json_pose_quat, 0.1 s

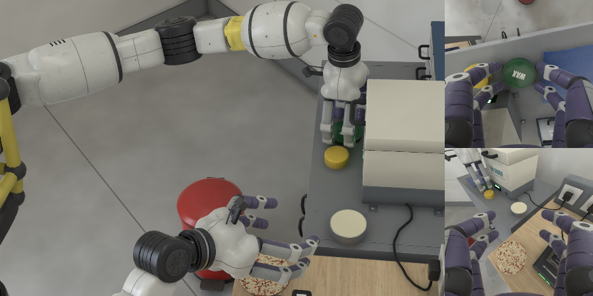R 819 103 158, 57 65 -50, 75 -66 0, 113, tips 29 -70 235, 29 69 235, -29 70 234, -29 -70 234. L 907 602 30, 4 -1 -100, 15 99 0, 86, tips 30 55 235, 29 -56 234, -29 -55 234, -29 55 234. Camera 1012 -825 1353, -23 68 -69, 97 22 -10
{"right": {"position": [0.819, 0.103, 0.158], "rotation": [0.207, -0.788, -0.358, -0.455], "gripper": 0.113, "thumb": [0.029, -0.070, 0.235], "index": [0.029, 0.069, 0.235], "middle": [-0.029, 0.070, 0.234], "ring": [-0.029, -0.070, 0.234]}, "left": {"position": [0.907, 0.602, 0.030], "rotation": [0.022, 0.073, 0.997, -0.003], "gripper": 0.086, "thumb": [0.030, 0.055, 0.235], "index": [0.029, -0.056, 0.234], "middle": [-0.029, -0.055, 0.234], "ring": [-0.029, 0.055, 0.234]}}

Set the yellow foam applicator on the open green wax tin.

{"right": {"gripper": 0.114, "thumb": [0.029, -0.069, 0.235], "middle": [-0.029, 0.069, 0.234]}, "left": {"position": [0.902, 0.598, 0.044], "rotation": [0.031, 0.069, 0.997, -0.001], "index": [0.029, -0.056, 0.235]}}
